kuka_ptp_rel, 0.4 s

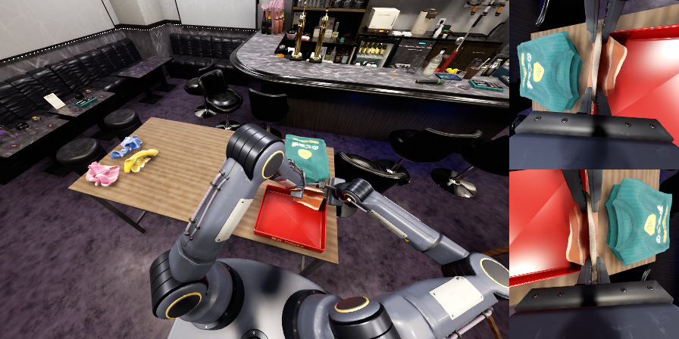R joints 56 77 78 110 70 -61 142, 542 -186 149, 48 24 -84, 87 0 49, 8. L joints -42 60 -18 95 -47 5 -17, 542 -84 148, 48 -24 -84, -87 0 -49, 8. Torso joints 591. Base. Camera 48 17 821, 63 16 -76, 25 -97 0

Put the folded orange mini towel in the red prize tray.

R: PTP_REL {A1 1.96, A2 0.69, A3 -0.77, A4 3.16, A5 -4.34, A6 1.43, A7 2.36}
R: GRIP(4.2)
L: PTP_REL {A1 -6.32, A2 2.33, A3 -7.15, A4 2.46, A5 1.57, A6 -5.43, A7 3.29}
L: GRIP(5.2)
